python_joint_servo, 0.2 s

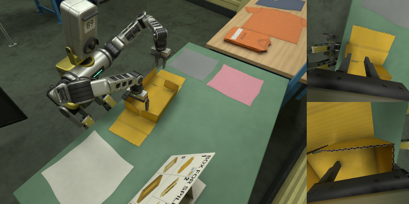R joints 127 11 -117 104 -57 67 -9, 369 0 833, 2 0 -100, -100 6 -2, 108. L joints 144 61 -122 111 -63 95 -48, 373 283 932, 4 -1 -100, 100 -5 4, 39. Torso joints 218. Base. Camera 729 -552 1622, -28 59 -76, 89 45 2
right.servo_j([2.222, 0.186, -2.034, 1.815, -0.995, 1.161, -0.156])
right.gripper.move(0.108)
left.servo_j([2.510, 1.062, -2.127, 1.946, -1.101, 1.661, -0.837])
left.gripper.move(0.039)
torso.move(0.218)
base.move(0.000, 0.000, 0.000)

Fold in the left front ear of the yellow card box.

right.servo_j([2.188, 0.181, -2.045, 1.796, -0.986, 1.161, -0.177])
right.gripper.move(0.105)
left.servo_j([2.587, 1.184, -2.123, 2.107, -1.102, 1.707, -0.765])
left.gripper.move(0.026)
torso.move(0.217)
